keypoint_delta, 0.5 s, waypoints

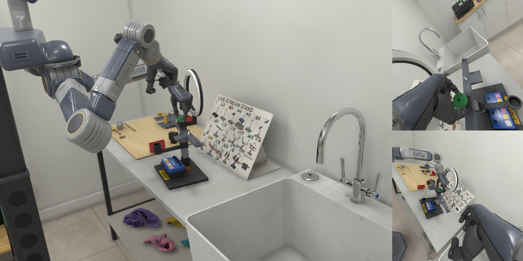R -144 336 1245, -14 98 10, 56 0 83, 23, tips 16 20 107, 17 74 107, 6 43 74, -10 40 66, -22 39 59. L -106 557 1636, 0 100 0, -66 0 75, 19, tips 16 -24 124, 15 -72 125, 6 -43 65, -10 -40 58, -21 -40 52. Base. Camera 828, -3 36 93, 100 8 0

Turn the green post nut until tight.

R500500500502500504497500497t500500500i500500500m500500500r500500500l500500500 L500500500483500490519500506t499507500i500494500m500500507r500500503l500501504 B500500500
